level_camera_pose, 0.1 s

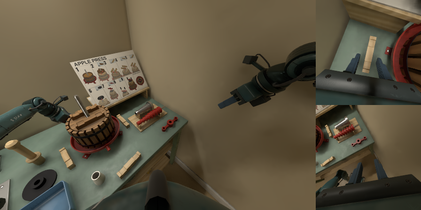R 259 250 312, -24 87 43, 87 0 49, 35. L -517 492 454, 19 89 41, 79 10 -60, 48. Base. Head 0 40. Camera 563, 0 64 77, 100 0 0
R565563328476587543587500549035 L371623364519589541579510440048 B500500500 E500500

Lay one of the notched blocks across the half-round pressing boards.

L371624364 E499500
